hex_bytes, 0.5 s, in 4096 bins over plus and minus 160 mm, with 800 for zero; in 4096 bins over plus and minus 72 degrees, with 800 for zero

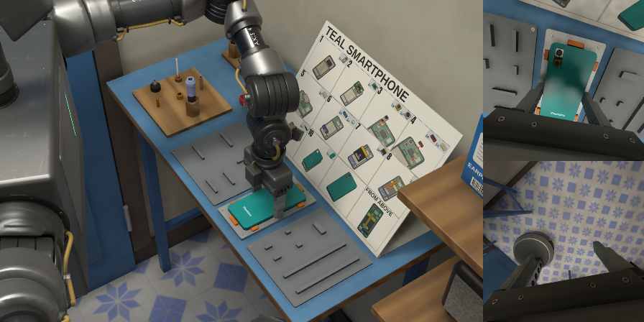R 58 881 295, 0 100 0, 19 0 -98, 110. L 44 1095 949, 1 100 -1, 54 -1 -84, 72. Base. Camera 1939, -1 72 70, 100 1 0

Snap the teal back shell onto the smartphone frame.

8008008008008008000007FF8007E58068088012F1800800800
